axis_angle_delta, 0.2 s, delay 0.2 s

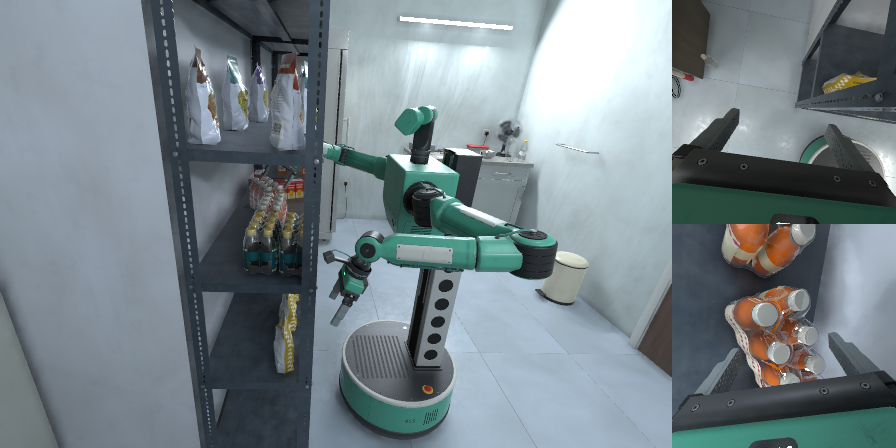R 641 -245 1090, 45 34 -82, 77 32 55, 110. L 397 531 949, 39 0 -92, -1 -100 -1, 110. Base. Camera 474 1302 1518, -8 -92 -38, -100 6 6

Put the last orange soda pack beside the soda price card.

right position: 2.5 -1.5 -1.6; rotation: -0.60 0.75 0.28 10.1
left position: 0.0 0.0 0.0
base: 0.0 0.0 0.0
